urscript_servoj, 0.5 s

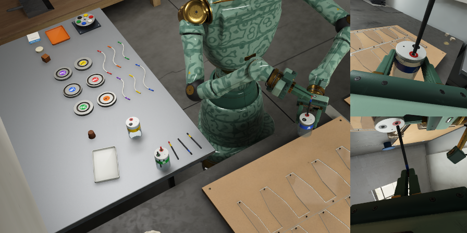R joints 52 22 -35 112 47 -67 37, 620 -53 252, 80 54 -27, -56 83 1, 5. L joints 78 23 -91 85 -12 -17 -85, 639 -56 128, 64 -74 -20, -75 -66 1, 55. Torso joints 290. Camera 1481 -888 1468, -62 23 -75, 43 90 -8
servoj([0.9040, 0.3900, -0.6170, 1.9495, 0.8227, -1.1640, 0.6490]) # right
rq_move(244) # right
servoj([1.3560, 0.4018, -1.5965, 1.4760, -0.2143, -0.2946, -1.4817]) # left
rq_move(127) # left
set_torso([0.290])

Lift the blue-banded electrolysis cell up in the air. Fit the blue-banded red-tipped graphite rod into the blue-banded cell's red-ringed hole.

servoj([0.8850, 0.3926, -0.6203, 1.9461, 0.8058, -1.1397, 0.6374]) # right
rq_move(255) # right
servoj([1.3555, 0.4023, -1.5956, 1.4768, -0.2149, -0.2947, -1.4817]) # left
rq_move(150) # left
